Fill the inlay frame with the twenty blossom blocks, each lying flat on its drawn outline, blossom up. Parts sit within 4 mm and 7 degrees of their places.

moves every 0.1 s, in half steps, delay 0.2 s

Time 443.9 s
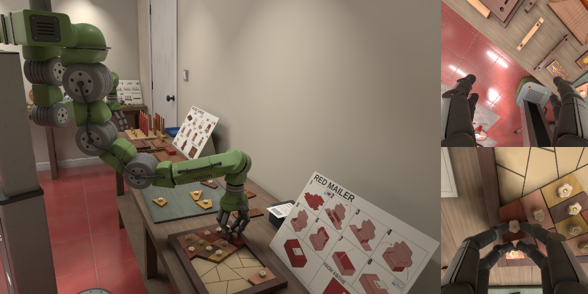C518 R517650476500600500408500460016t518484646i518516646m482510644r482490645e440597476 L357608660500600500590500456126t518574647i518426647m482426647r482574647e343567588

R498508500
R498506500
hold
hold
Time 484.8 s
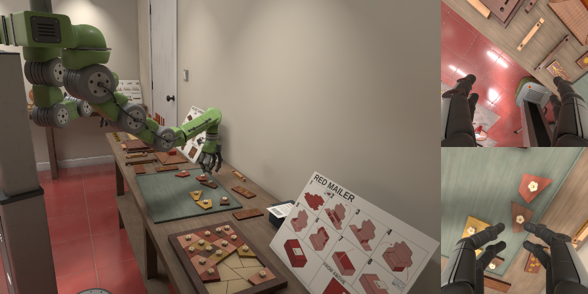C518 R495637587499600499562501578030t519477646i518523646m482523646r482477646e447580528 L357609661500600500590500456126t518574647i518426647m482426647r482574647e343568588

hold
hold
hold
hold
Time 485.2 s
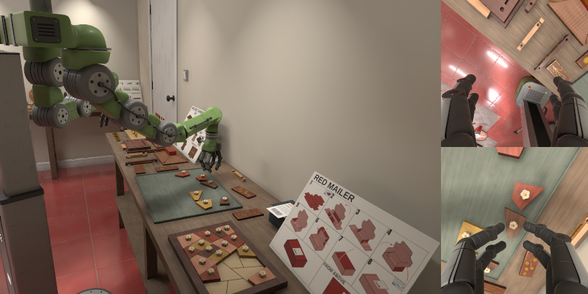C518 R495637589499600500562501579030t519477646i518523646m482523646r482477646e447579529 L357609660500600500590500456126t518574647i518426647m482426647r482574647e343568588

hold
R500498496
R502498494
hold
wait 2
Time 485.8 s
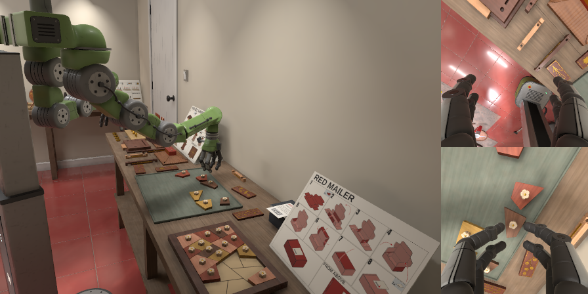C518 R495637589500600500562500579030t519477646i518523646m482523646r482477646e447579528 L357609660500600500590500456126t518574647i518426647m482426647r482574647e343568588

B501504500
B505515500
B509527500
R494498506 B511533500
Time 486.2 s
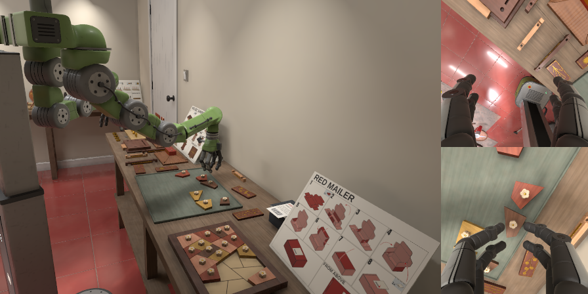C518 R495637589499600500562500579030t519477646i518523646m482523646r482477646e446579531 L357608661500600500590500456126t518574647i518426647m482426647r482574647e342568590

B510530500
B507519500
hold
hold
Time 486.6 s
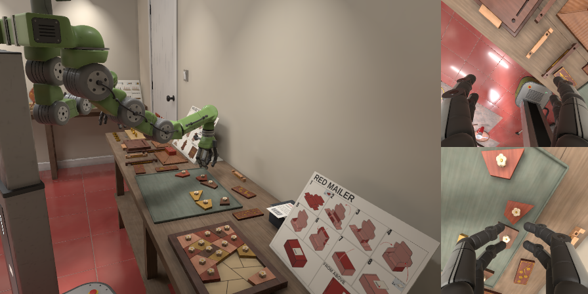C518 R488637603500600499562501579030t519477646i518523646m482523646r482477646e440579542 L350610675500600499590500456126t518574647i518426647m482426647r482574647e337568602

R507498480502500500500
R500498492
hold
hold
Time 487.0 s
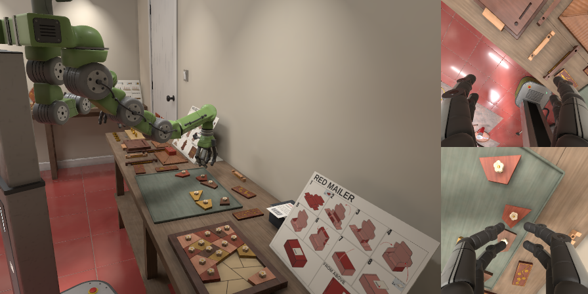C518 R490637600500600501562500578030t519477646i518523646m482523646r482477646e440579542 L352607672499600500590501456126t518574647i518426647m482426647r482574647e337568601

hold
hold
hold
R500500492
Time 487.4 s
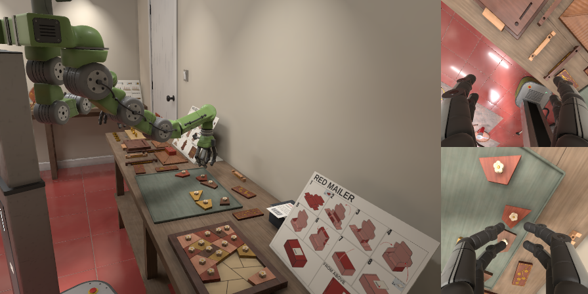C518 R489637603500600499562500579030t519477646i518523646m482523646r482477646e440579542 L350609675500600499590500456126t518574647i518426647m482426647r482574647e337568601

R500512494
R498528496
R498538496
R498540494
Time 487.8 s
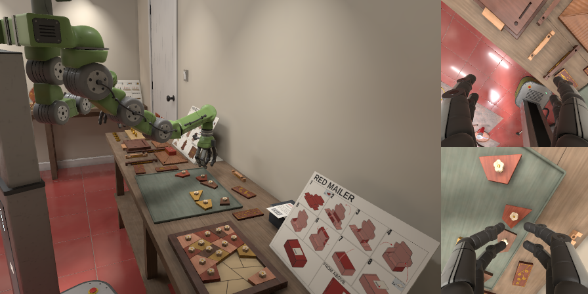C518 R489639602500600500562500579030t519477646i518523646m482523646r482477646e440579542 L351608674500600500590500456126t518574647i518426647m482426647r482574647e337568601

R500532494502500500500
R500520494
hold
hold
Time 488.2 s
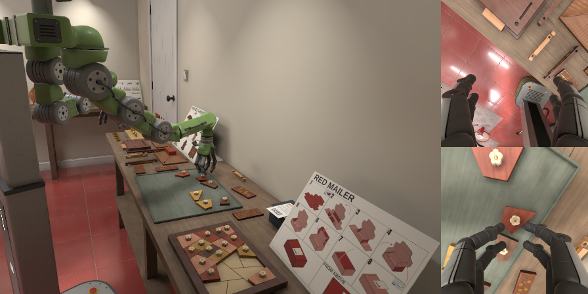C518 R489647602500600500562500579030t519477646i518523646m482523646r482477646e440580541 L351609674500600499590500456126t518574647i518426647m482426647r482574647e337568601

hold
hold
hold
R500510498
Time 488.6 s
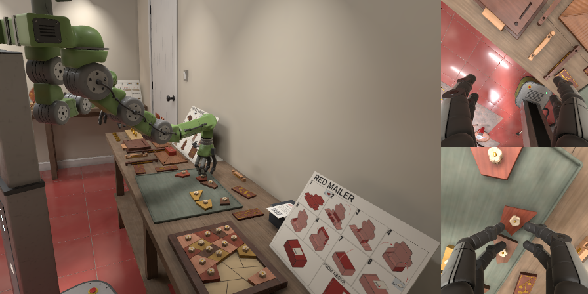C518 R489647602500600500562500579030t519477646i518523646m482523646r482477646e440580541 L351609674500600500590500456126t518574647i518426647m482426647r482574647e337568601

R500520498
R498522498
R498518498t500502500i500498500m500498500r500502500
R500512498t500508500i500492500m500492500r500508500
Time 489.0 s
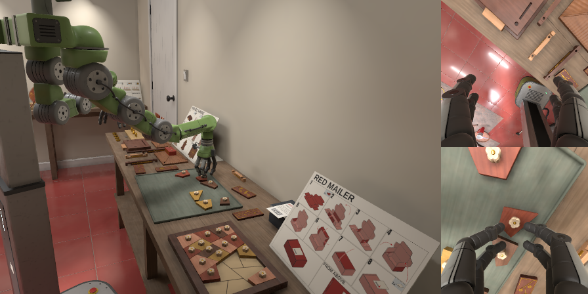C518 R489650602500600500562500579030t519477646i518523646m482523646r482477646e440579542 L351609674500600500590500456126t518574647i518426647m482426647r482574647e337568601

R500506496t500501500i500498500m500499500r500502500
Rt500504499i500493498m500493498r500507498
Rt500502500i500497500m500497500r500503500
Ri500496500r500504500
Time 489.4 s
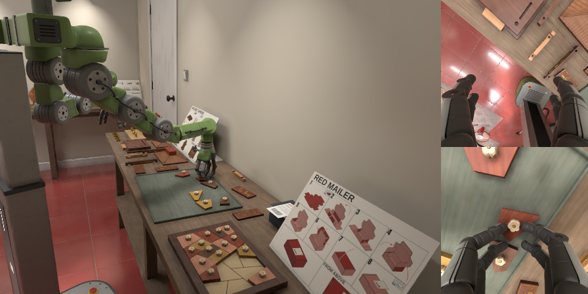C518 R489653602500600500562500579022t519480646i518519646m482519646r482481646e441579542 L351609674500600500590500456126t518574647i518426647m482426647r482574647e337568601

Rt500503501m500498501
Rt500499500i500500501m500501500r500499500
Rt500503498i500495498m500496498r500504498
Rt500504498i500493497m500495498r500505498
Rt500505498m500494498r500506498
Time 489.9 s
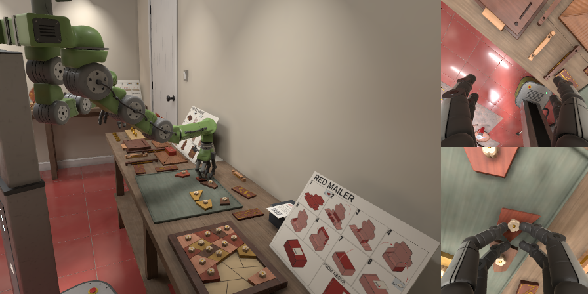C518 R489653602500600500562500579018t519482647i518517647m482516646r482484646e441579542 L351609674500600500590500456126t518574647i518426647m482426647r482574647e337568601

Ri500494498
Rr500502500
R498498498
hold
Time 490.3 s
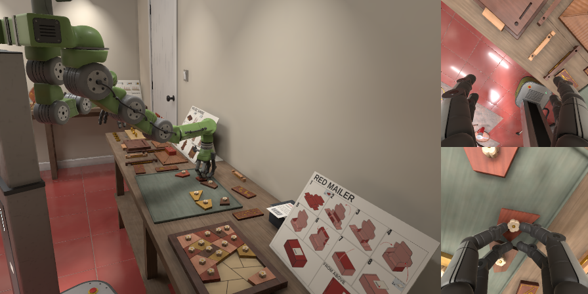C518 R489653602500600500562500579016t519483646i518515646m482510644r482490644e441579542 L351609674500600500590500456126t518574647i518426647m482426647r482574647e337568601

hold
R498498496
hold
hold
R498474496
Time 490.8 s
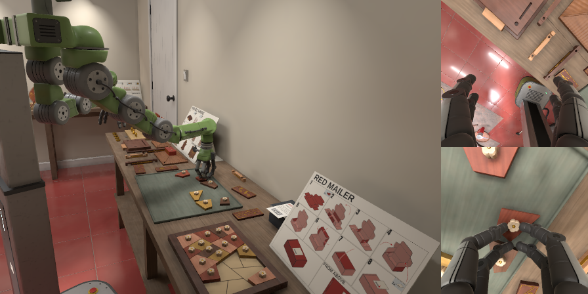C518 R489653602500600500562500579016t519483646i518515646m482510644r482490644e440579542 L351609674500600500590500456126t518574647i518426647m482426647r482574647e337568601

R498452492
R505448470
R510458440500498500500
R517474407
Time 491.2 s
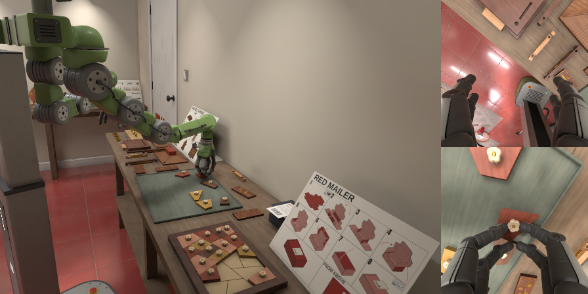C518 R489646600500600501562499579016t519483646i518515646m482510644r482490644e439582540 L351609674500600499590500456126t518574647i518426647m482426647r482574647e337568601

R524490381500496502500
R527498369498496502500
R525500369498496500500
R525500369
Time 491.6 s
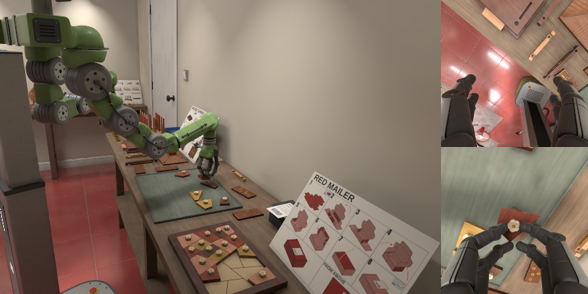C518 R495642573500600501559499580016t519483646i518515646m482510644r482490644e437593525 L351608674500600500590500456126t518574647i518426647m482426647r482574647e337568601

R525500369498498502500
R525502369498496502500
R525502369
R525502369498496500500
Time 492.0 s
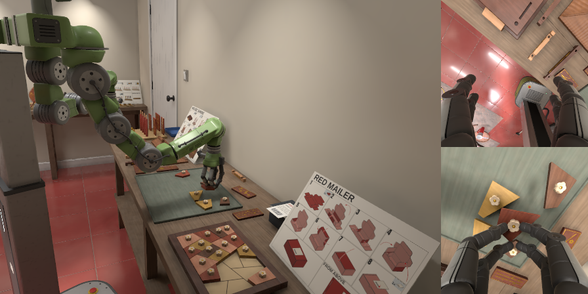C518 R500642549500600502558499582016t519483646i518515646m482510644r482490644e435600511 L351609674500600500590500456126t518574647i518426647m482426647r482574647e337568601

R527500371
R525500369496498500500
R525500369498496500500
R525500371498496500500
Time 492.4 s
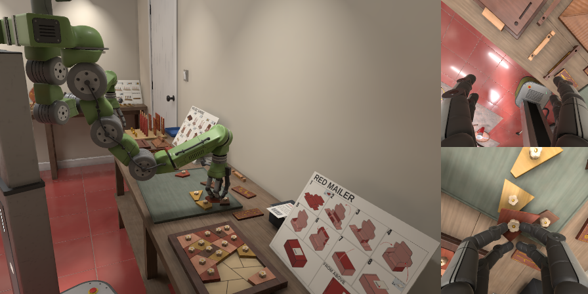C518 R506643518500600501555499583016t519483646i518515646m482510644r482490644e434602500 L351608674500600500590500456126t518574647i518426647m482426647r482574647e337568601

R525500371
R525500371498498500500
R525500371498496500500
R523500371498496500500
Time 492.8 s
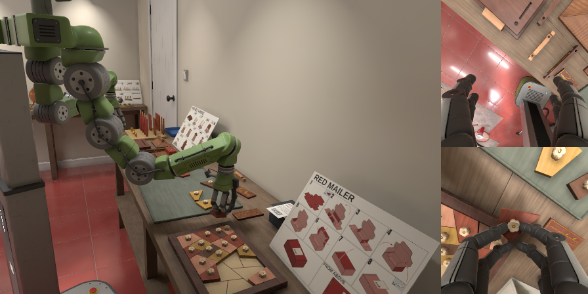C518 R511643494500600501554499584016t519483646i518515646m482510644r482490644e437601491 L351608674500600500590500456126t518574647i518426647m482426647r482574647e337568602

R523500371498496500500
R523500373
R525502375498498500500
R522506387498496498500
